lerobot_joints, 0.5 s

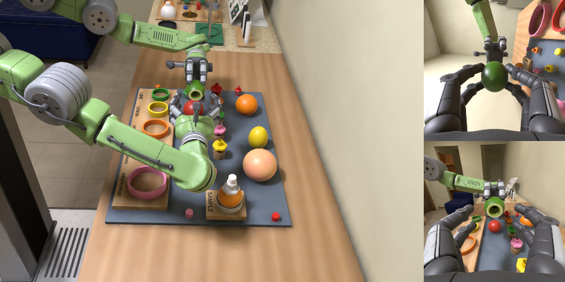R joints 14 7 54 8 133 -131 27, 530 -63 1060, 0 100 1, 100 0 0, 71, tips 18 -43 147, 18 44 147, -18 44 147, -18 -44 147. L joints 7 3 50 24 129 -119 -63, 531 3 1062, 0 -100 -1, 0 1 -100, 33, tips 19 25 146, 18 -24 146, -18 -23 145, -18 24 146. Torso joints 826. Base. Camera 519 -843 1604, 6 76 -65, 100 -3 6
{"right_j1.pos": 14.5, "right_j2.pos": 7.4, "right_j3.pos": 54.3, "right_j4.pos": 8.4, "right_j5.pos": 132.9, "right_j6.pos": -130.6, "right_j7.pos": 27.0, "right_grip.pos": 56, "right_thumb_x.pos": 18.4, "right_thumb_y.pos": -43.3, "right_thumb_z.pos": 147.1, "right_index_x.pos": 18.4, "right_index_y.pos": 43.6, "right_index_z.pos": 146.9, "right_middle_x.pos": -18.4, "right_middle_y.pos": 43.6, "right_middle_z.pos": 146.9, "right_ring_x.pos": -18.4, "right_ring_y.pos": -43.6, "right_ring_z.pos": 146.8, "left_j1.pos": 7.3, "left_j2.pos": 2.6, "left_j3.pos": 50.2, "left_j4.pos": 23.6, "left_j5.pos": 128.7, "left_j6.pos": -119.5, "left_j7.pos": -63.3, "left_grip.pos": 27, "left_thumb_x.pos": 18.8, "left_thumb_y.pos": 25.2, "left_thumb_z.pos": 145.8, "left_index_x.pos": 18.4, "left_index_y.pos": -24.3, "left_index_z.pos": 145.8, "left_middle_x.pos": -18.4, "left_middle_y.pos": -23.3, "left_middle_z.pos": 145.5, "left_ring_x.pos": -18.4, "left_ring_y.pos": 24.1, "left_ring_z.pos": 145.9, "t1.pos": 826.2, "forward.pos": 0.0, "left.pos": 0.0, "turn_left.pos": 0.0}

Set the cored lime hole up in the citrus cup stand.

{"right_j1.pos": 8.9, "right_j2.pos": 5.5, "right_j3.pos": 54.3, "right_j4.pos": 10.7, "right_j5.pos": 131.6, "right_j6.pos": -123.6, "right_j7.pos": 23.2, "right_grip.pos": 44, "right_thumb_x.pos": 18.4, "right_thumb_y.pos": -34.8, "right_thumb_z.pos": 147.0, "right_index_x.pos": 18.4, "right_index_y.pos": 34.8, "right_index_z.pos": 146.9, "right_middle_x.pos": -18.4, "right_middle_y.pos": 34.8, "right_middle_z.pos": 146.9, "right_ring_x.pos": -18.4, "right_ring_y.pos": -34.9, "right_ring_z.pos": 146.9, "left_j1.pos": 7.3, "left_j2.pos": 2.5, "left_j3.pos": 50.3, "left_j4.pos": 23.6, "left_j5.pos": 128.7, "left_j6.pos": -119.5, "left_j7.pos": -63.2, "left_grip.pos": 15, "left_thumb_x.pos": 18.7, "left_thumb_y.pos": 13.5, "left_thumb_z.pos": 141.9, "left_index_x.pos": 18.4, "left_index_y.pos": -6.9, "left_index_z.pos": 140.1, "left_middle_x.pos": -18.4, "left_middle_y.pos": -6.9, "left_middle_z.pos": 139.8, "left_ring_x.pos": -18.4, "left_ring_y.pos": 6.3, "left_ring_z.pos": 140.0, "t1.pos": 826.4, "forward.pos": 0.0, "left.pos": 0.0, "turn_left.pos": 0.0}
